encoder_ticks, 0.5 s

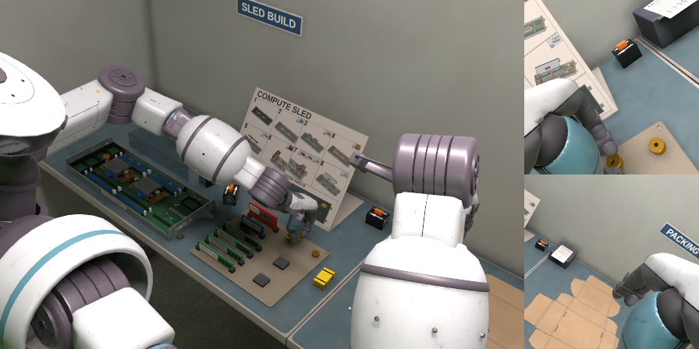R joints 2 81 62 119 90 -103 21, 429 -545 531, 0 0 -100, 100 0 0, 119, tips 21 -14 152, 30 130 154, 6 130 155. L joints 101 18 -109 93 44 -66 92, 745 -82 45, 0 0 -100, -100 0 0, 6, tips 21 -39 153, 24 -76 155, 9 -55 79. Torso joints 528. Base. Camera -206 -756 1133, 60 52 -60, 67 -75 2
2075,2967,2754,3402,3075,877,2289,119,21,-14,152,30,130,154,6,130,155,3197,2258,804,3107,2554,1298,3097,6,21,-39,153,24,-76,155,9,-55,79,528,0,0,2048

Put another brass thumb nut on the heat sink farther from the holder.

2075,2967,2754,3402,3075,876,2290,119,21,-14,152,30,130,154,6,130,155,3209,2258,800,3113,2564,1296,3098,0,23,-48,150,24,-67,152,9,-56,79,528,0,0,2048
